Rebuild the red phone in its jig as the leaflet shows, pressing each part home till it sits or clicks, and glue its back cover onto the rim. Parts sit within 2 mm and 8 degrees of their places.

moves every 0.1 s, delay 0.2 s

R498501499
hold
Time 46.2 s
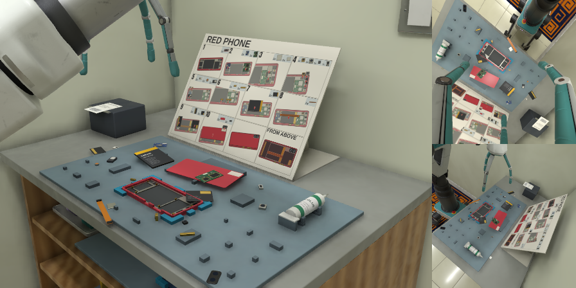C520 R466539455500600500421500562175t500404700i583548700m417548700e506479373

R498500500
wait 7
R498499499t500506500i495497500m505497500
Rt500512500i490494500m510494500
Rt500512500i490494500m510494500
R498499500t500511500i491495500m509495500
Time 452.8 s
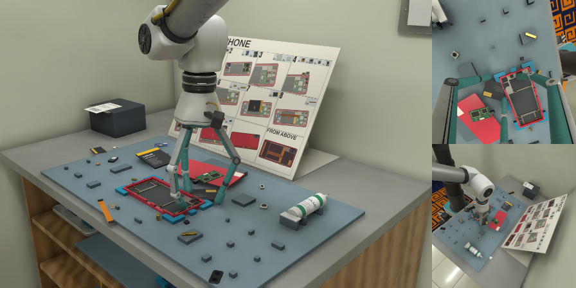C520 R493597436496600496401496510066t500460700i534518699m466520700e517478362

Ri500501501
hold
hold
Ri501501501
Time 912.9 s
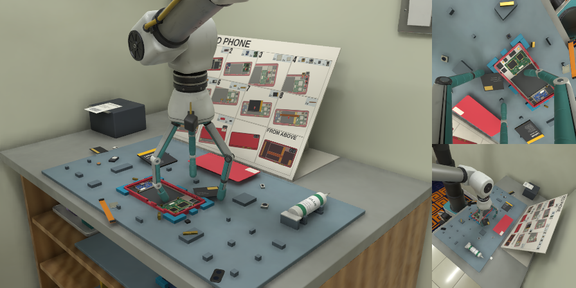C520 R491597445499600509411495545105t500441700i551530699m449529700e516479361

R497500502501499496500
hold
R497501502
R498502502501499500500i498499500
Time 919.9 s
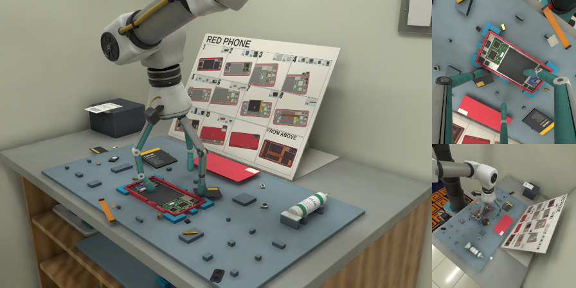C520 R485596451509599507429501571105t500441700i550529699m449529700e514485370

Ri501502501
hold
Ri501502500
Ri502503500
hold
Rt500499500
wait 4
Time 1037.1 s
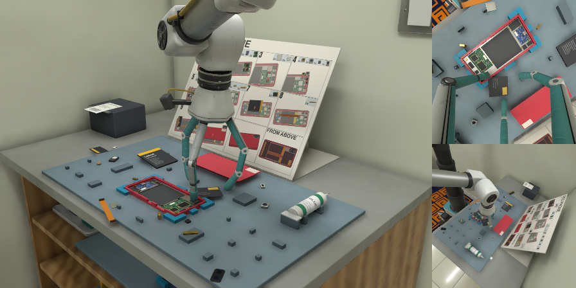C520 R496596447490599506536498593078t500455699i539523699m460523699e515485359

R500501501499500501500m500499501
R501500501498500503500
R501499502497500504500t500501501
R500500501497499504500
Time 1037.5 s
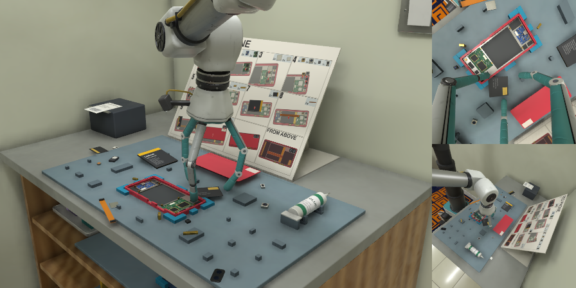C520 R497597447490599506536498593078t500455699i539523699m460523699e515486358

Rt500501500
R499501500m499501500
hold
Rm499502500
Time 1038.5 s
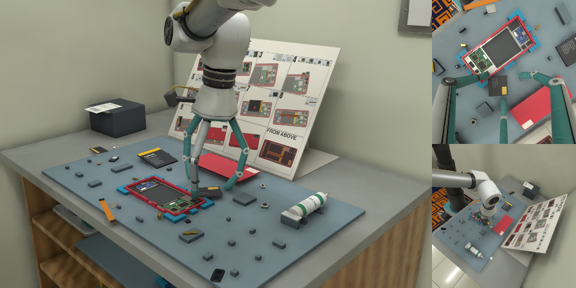C520 R497596447487599504536501593078t500455700i539523699m461522700e515485360

R499503500502500498500
R499503500t500501500
Rt500501501m498503500
hold
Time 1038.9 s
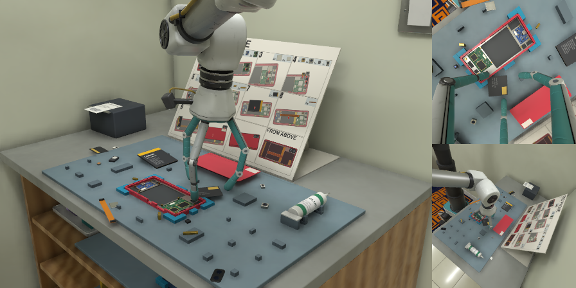C520 R497596447489599506536498593079t500453699i539523699m461522699e515485359

hold
Rt500503500
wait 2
Rt500503500
hold
Rm498502501
Rt500503499
hold
Rt500504500
Rm498502501
hold
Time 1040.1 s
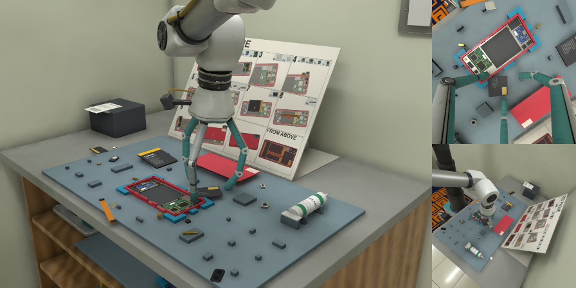C520 R497596447490599507537498593079t500454700i539523699m460523699e515486359

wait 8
Rt500503499
hold
hold
hold
Rt500503500
hold
hold
R499502499t500504500i497498500m503498500e500499504
R498502497501499500500t500512499i486492498m514492498e501497502
R498502496t500524496i471483494m530482493e501497500
R498502496t500537490i458476485m544474484e500500499
R499501499501500500500t500499501i512507503m492504502
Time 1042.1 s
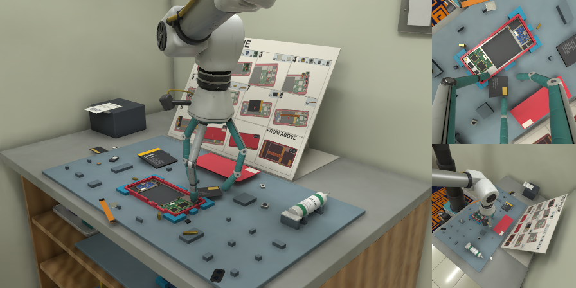C520 R496597447490599507536497593063t500458699i530517698m468519699e515485359

Rm489503502
Rt500500504i520511508m484509507
R499503499i500500501m497501502
Rt500507501m505497500
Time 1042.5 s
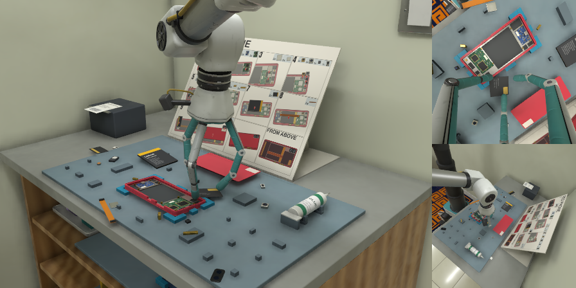C520 R496596447489599508537497593061t500462699i531518699m468519699e515485358

R499504499t500507500m505496499
Rt500507500m506496499
Rt500508500m507495499
Rm507495499
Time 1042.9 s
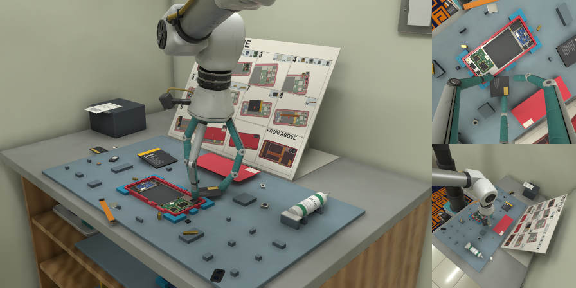C520 R496596446489599507537498593057t500465700i528516700m468519700e515484358

Rt500509499m508494499
Rt500509499m506495499
Rt500510499
Rt500511498
Rm507494498
Rt500512498
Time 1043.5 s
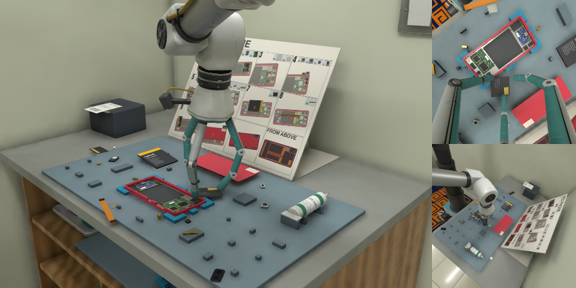C520 R496596446489599507537498593054t500466701i528516700m471517700e515484358

Rt500512498m507493498
Rm508493498
Rt500513497m508492498
hold
Rm509491498
Rt500514498
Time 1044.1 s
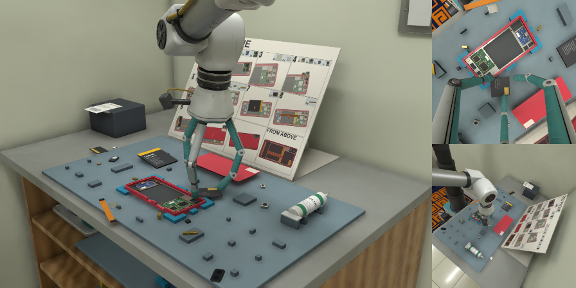C520 R496596446489599507537498593054t500466700i528516700m471518700e515484358

Rm509490498
Rt500515498
R499504500503499498500m510489497
R499504500504499496500t500516497
R498504500505499495500
R499504500504499495500t500517497m511488497
hold
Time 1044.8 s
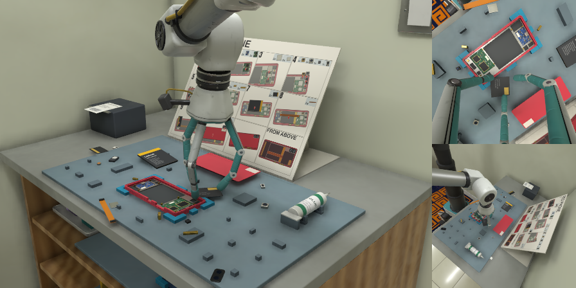C520 R496596446490599508536496593054t500466700i528516700m471518700e515484357

R500505501t500517497m512487497
R500505501502500499500t500518497m512486496
hold
Rm513485496
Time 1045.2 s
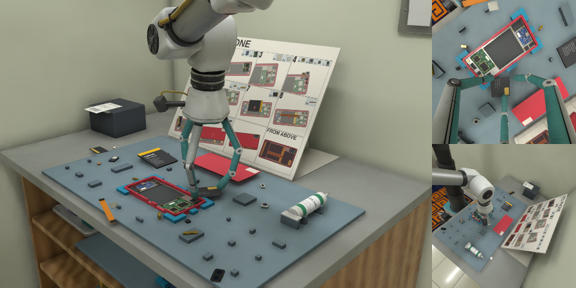C520 R496596446494599510536493593054t500467699i528516700m471518700e515485355

Rt500518497
Rm513484495
Rm514483495
hold
Rm514482495
Rm515482495
R500505501503499497500m515481495
R499505501504499497500m515481494
R499506501504500496500m516480494
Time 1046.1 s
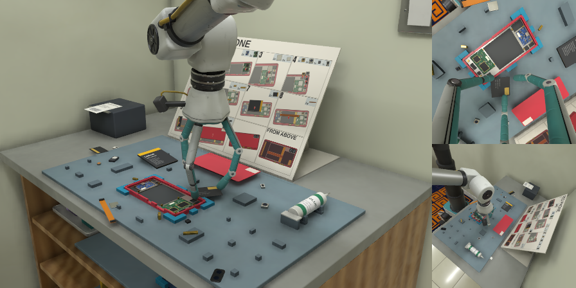C520 R496596446493599510536493593053t500467699i528516700m471519700e515485355

R499506501504500496500t500518498
Rt500517498m517479493
hold
Rm519480492
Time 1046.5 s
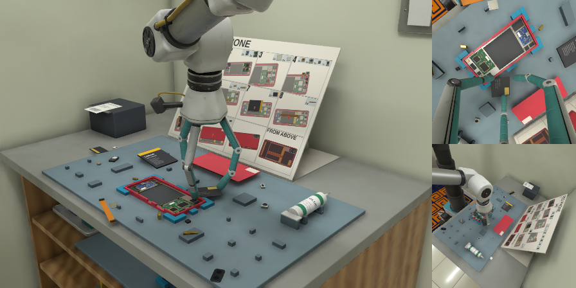C520 R496596445496599512536490593054t500467699i528516700m470517700e515485354

Rm520480492
Rm521480492
Rm521480491
Rm522480491
Rt500517498m523480491
hold
Rm524480490
R500507501504500498500
R499507501504499497500m525479490
R499507501505499495500m526479489
R499507501505499495500
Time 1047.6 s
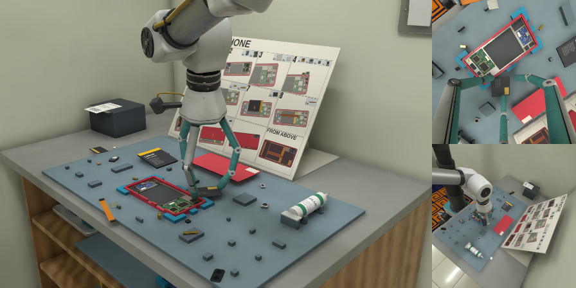C520 R496595445497599513536489593054t500467699i528516700m469517700e515485354

Rm491509505
Rt500512499m481517509
Rm482516507
R502507505t500511499m491508503
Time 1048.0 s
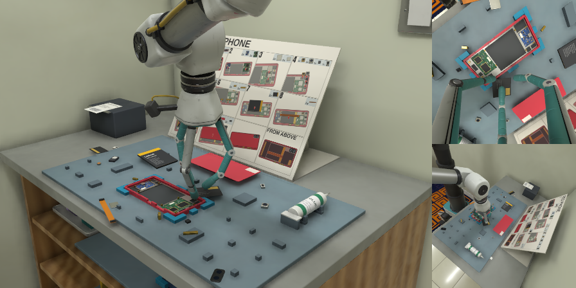C520 R495595444500599515535486593037t500471699i528516700m487503695e514486352

hold
hold
R501505504t500505500i504502500m495503500
R500504503t500500501i507504500m493505500
R500502502t500498501
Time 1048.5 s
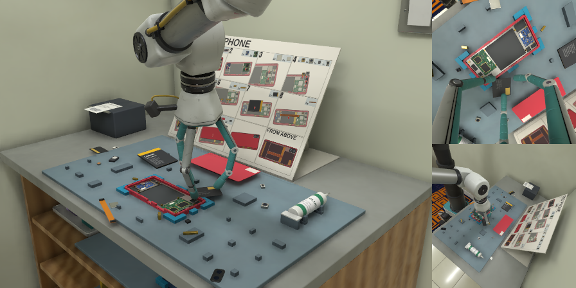C520 R495595445500599515535486593049t500471699i528516700m473515700e514486352

R498502501t500498500i503502500
R498502500t500497500
Rt500496500m499500500
Rt500495501
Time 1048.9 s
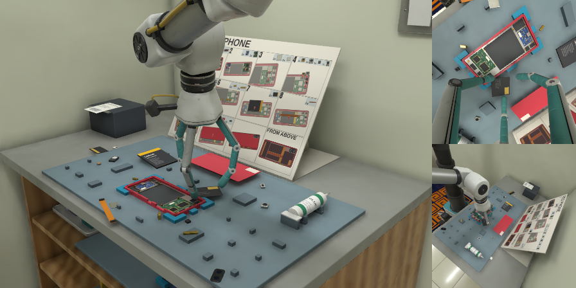C520 R495595445500599516535485592061t500468699i534520700m467520700e514486351

R498502499501500499500t500494501
Rt500494501
Rt500493501
Rt500495500
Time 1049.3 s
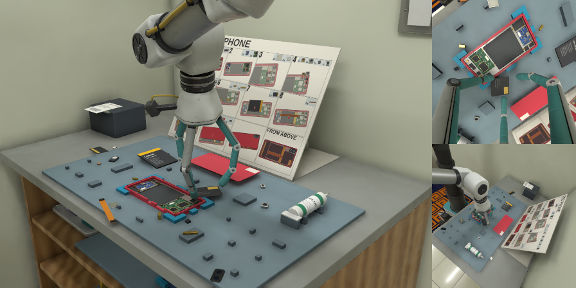C520 R496595446501598517535483592062t500466699i534520700m466520700e514486351

Rt500498500
R498500499500500501500t500495500i503501500m497502500
R499497499498500502500
R499495500497500503500i502501500m498501500
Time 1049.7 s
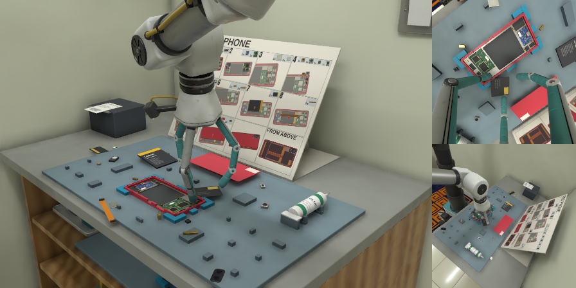C520 R495595445501598518535483592067t500459700i534520700m466520700e514486350

R499493500496500504500t500497500
R499493501497500504500t500500499
Rt500502500
hold
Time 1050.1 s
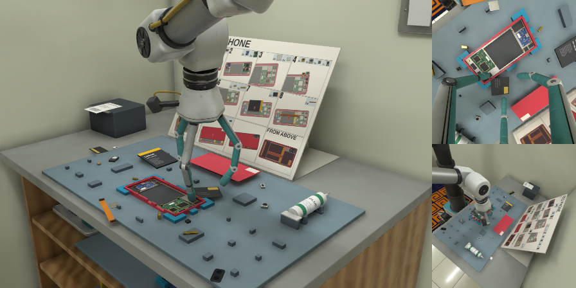C520 R495594445498599515535487593073t500455700i536521700m463521700e515485351

Rt500502500
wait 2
R498502501499498500500t500498500i502501500m498501500
R498503502499496501500
R498504502499494502500i502501500
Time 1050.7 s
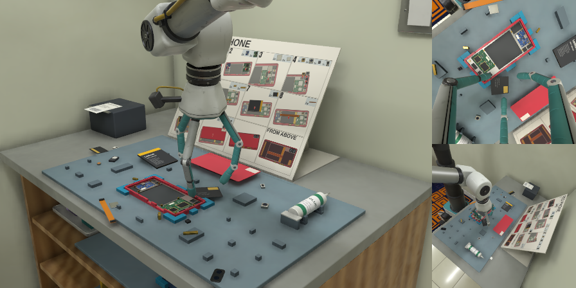C520 R495593445496599513536489593071t500458699i536521700m463521700e515484352

R498504502499494502500
R497504502498494502500
R497504503498494502500
hold
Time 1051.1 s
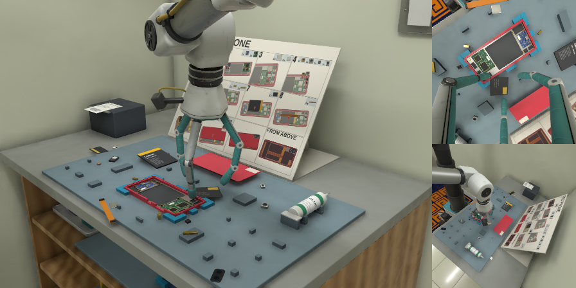C520 R495594446493599512531491595075t500456699i538522700m462522700e515484353

hold
hold
hold
R498501500
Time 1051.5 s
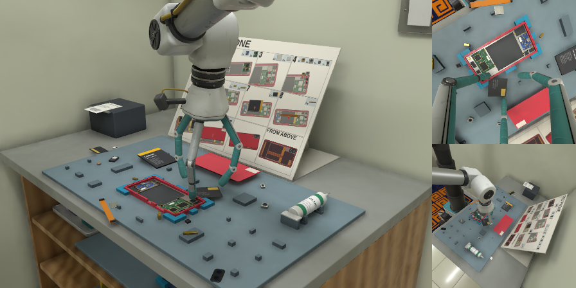C520 R495595446491599510526493596075t500456699i538522700m462522700e515484356

R498503500
hold
R498504499
R499504499
R499505499
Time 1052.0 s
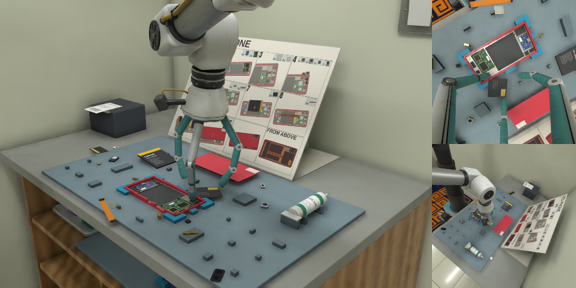C520 R494595446491599510526493596075t500456699i538522700m462522700e515485356

hold
R498502500
hold
hold
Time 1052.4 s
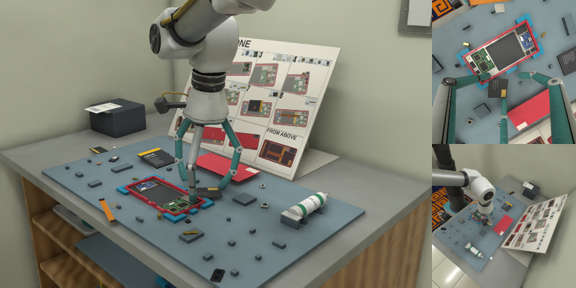C520 R495596446491599510526493596075t500456699i538522700m462522700e515485356

hold
hold
Rt500502500i497499500m503499500
Rt500505500i495498500m504497500
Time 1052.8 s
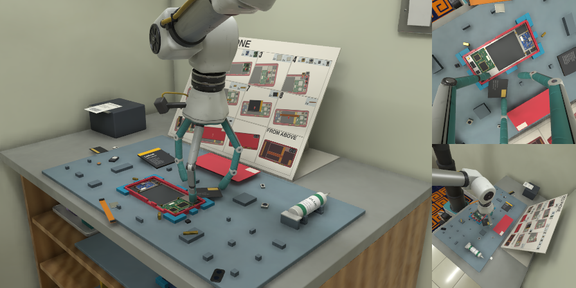C520 R495596446491599510526493596075t500456699i538522700m462522700e515485356

Rm504497500
Rt500505500i496497500m504497500
Rt500499500i496498500m505497500
Rt500501500i499499500m502499500
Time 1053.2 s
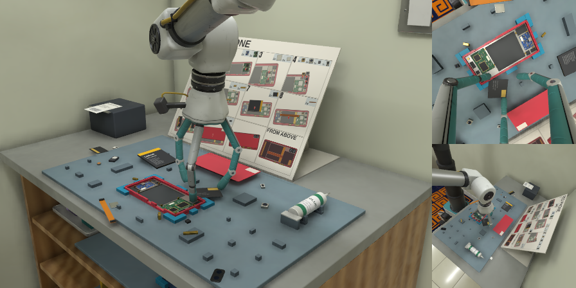C520 R495596446491599510526493596069t500459699i534520700m464521700e515485356

Rt500510499i489494498m512493498
Rt500519496i479488494m523487494
Rt500523495i475485492m529483491
Rt500519496i486491495m527481492
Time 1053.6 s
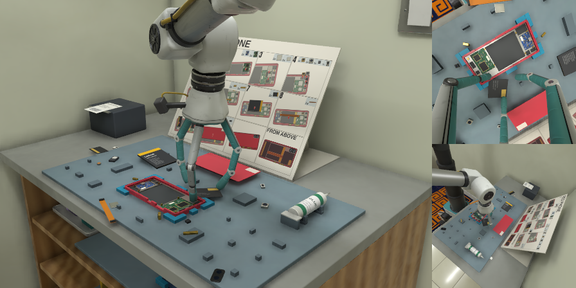C520 R495596446491599510526493596062t500460699i529517699m466520700e515485356

Rt500512498i502501501m519484495
Rt500506499i512507504m513486496
Rt500503500i514509504m509489497
Rt500502500i512507503m506491498
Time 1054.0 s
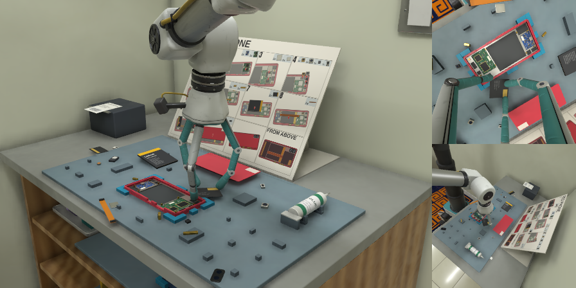C520 R495596446491599510527493596043t500464698i508504693m468522700e515485356

Rt500503500i508505502m505493498
Rt500508499i499499500m511490497
Rt500516498i488493497m520485495
Rt500521496i481489494m527481492
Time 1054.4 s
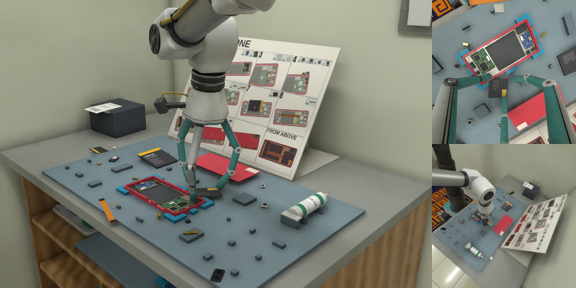C520 R495596446491599510526493596058t500461699i524514698m467520699e515485356

hold
Rt500514497i499500500m520483495
Rt500507499i511506504m513486497
Rt500504500i514508505m511491498
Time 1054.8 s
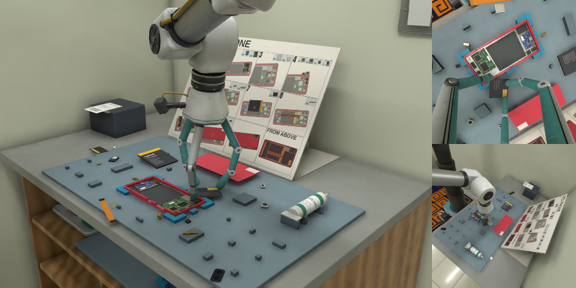C520 R495596446491599510526493596043t500464698i507504692m468522699e515485356

Rt500501501i513507504m507494499
R497501499502499499500t500500501i509505502m505495499
R497501499502499498500t500499501i507504501m503497500
R496500498503500498500t500498501i505503501m502498500e500500498
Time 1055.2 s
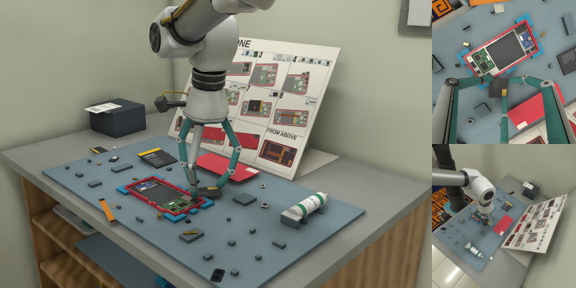C520 R495596446491599510526493596052t500465698i521512698m468520699e515485356

R496499498503500497500t500501500i501501500m505497499e501498498
R496499498504500497500t500503499i496498499m509495498
R497498498504500497500t500500501i503501501m500500501
R498497498503500497500i504502501m497501501
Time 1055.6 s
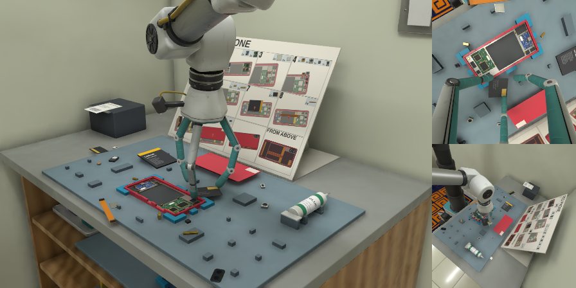C520 R494595446493599512526490596056t500465699i528516699m469518699e515485355

R498497498503500497500
R497497498503500496500t500499501
R497497498504500496500
R496496498504500496500t500500499
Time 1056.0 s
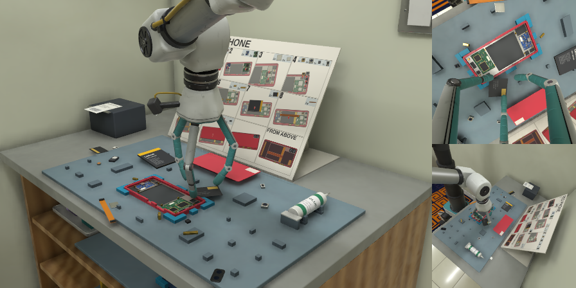C520 R494594446496599516525486596057t500465700i530517699m470517699e515484353

R497497498503500497500t500500499
R497498499502500498500
hold
hold
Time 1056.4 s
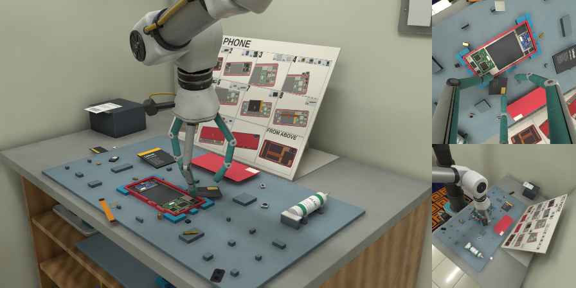C520 R494593446500598520525481595058t500465699i530517699m469517699e515485350

hold
hold
R501501499497507501500t500496500i504503500m496503500
R503501498494513503500
R505501497492519503500i503502500m497502500
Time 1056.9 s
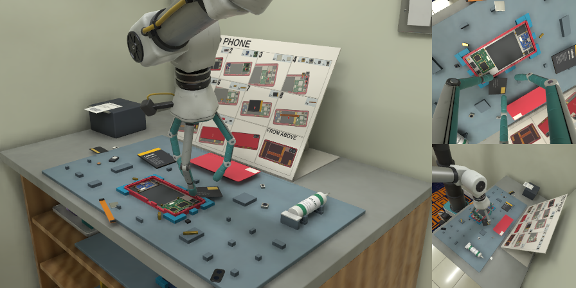C520 R494593446501598520525480595058t500464699i531517699m469517699e515485349

R505501497491520503500t500499500
R505501496491521503500
R505501497491521502500
R504501497491521502500
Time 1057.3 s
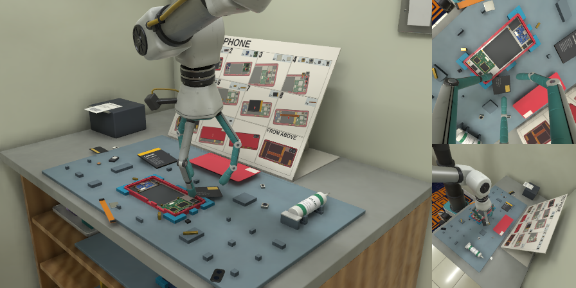C520 R496593445501599512544489589066t500461699i534520699m466520699e515485352

R504501497492520501500
R502500498494514501500
hold
hold
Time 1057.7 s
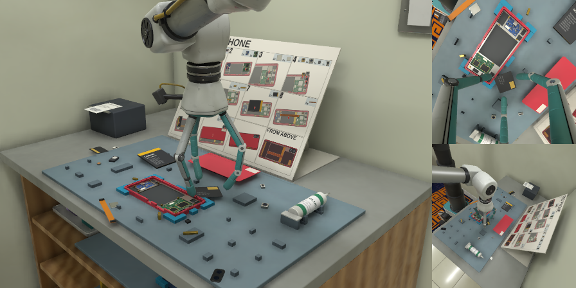C520 R498593443500600502564499577066t500461699i534520699m466520699e514486357

hold
R499502500
R499504500
R499506500e499501507
R499506499499500500500e499501507
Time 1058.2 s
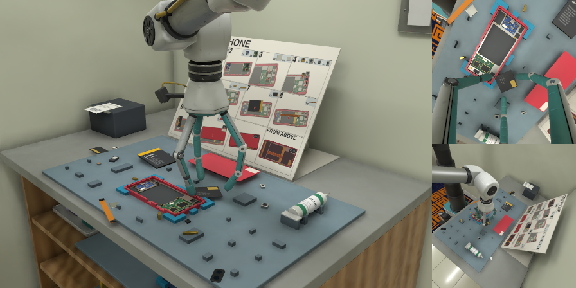C520 R498593443500600500567500574066t500461699i534520699m466520699e514486358

R499506500e499501508
R499506499499500501500
R498505500
R499504500499500501500
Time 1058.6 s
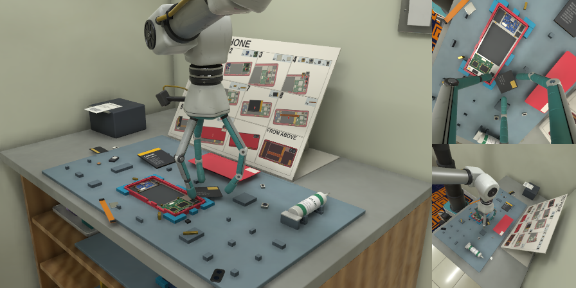C520 R498595443500600499567501574066t500461699i534520699m466520699e514487359

R498504500499500501500
R499504500
hold
hold
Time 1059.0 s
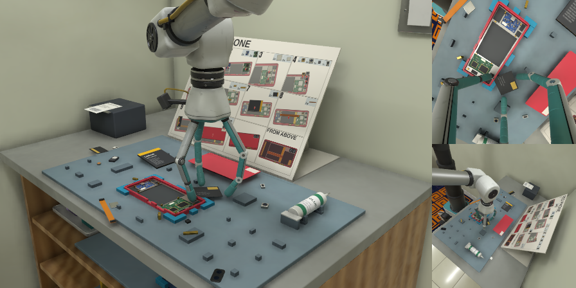C520 R498597443498600498567502574066t500461699i534520699m466520699e514487360

hold
hold
hold
hold
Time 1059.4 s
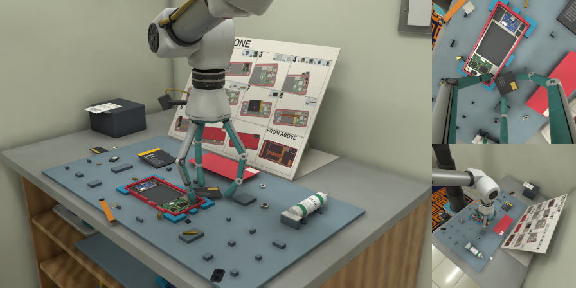C520 R498597443498600498567503574066t500460699i534520699m466520699e514487360

Rt500499501
hold
hold
Rt500501500
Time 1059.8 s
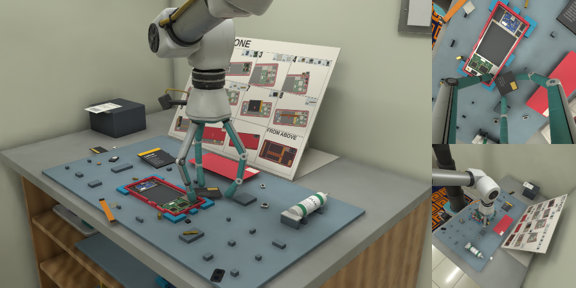C520 R498597443498600498567503574066t500460699i534520699m466520699e514487360

Rt500506500i495497500m505497500
Ri496497500m504497500
R499502499t500506499i494496499m506497499
Rt500510498i489494498m511494498
R499502499t500511497i488493497m512493497
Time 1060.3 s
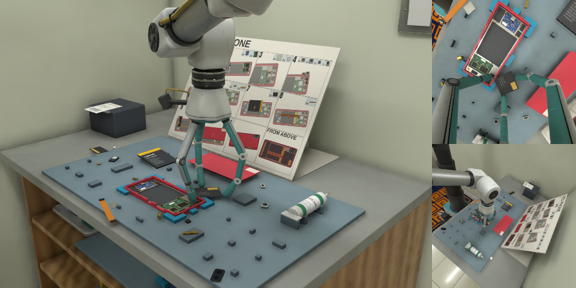C520 R498597443497600498567503574059t500463700i531518699m469518699e514487360

Rt500508499i494496499m507495499
Rt500508499i495496499m505495499
Rt500509499i492495498m506495499
Rt500510499i491494498m508494499
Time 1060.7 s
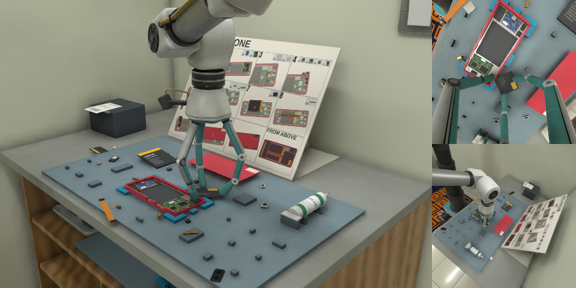C520 R498597443498600498567503574048t500467699i525515699m476516698e514487360

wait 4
R499501499501500499500
R498499498503500497500
R497497498504500496500
R497496497505500495500
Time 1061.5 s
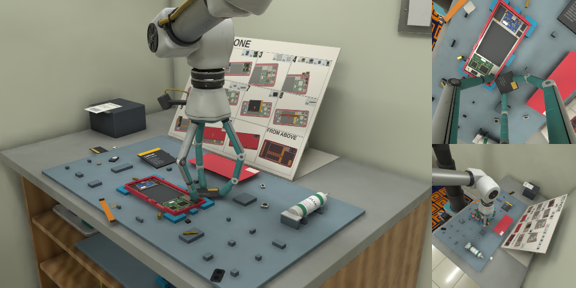C520 R498597443498600498567503574048t500467699i526515699m476516698e514487360

R496496498505500495500
R497495498505500495500
R496494498505500496500
R497496499
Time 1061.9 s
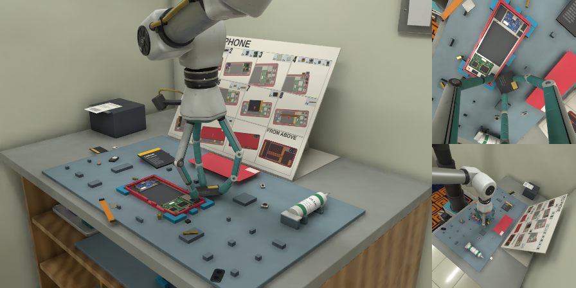C520 R498596442504600503567495574047t500469699i526516700m476516699e514487357

hold
hold
hold
R498499499502500499500
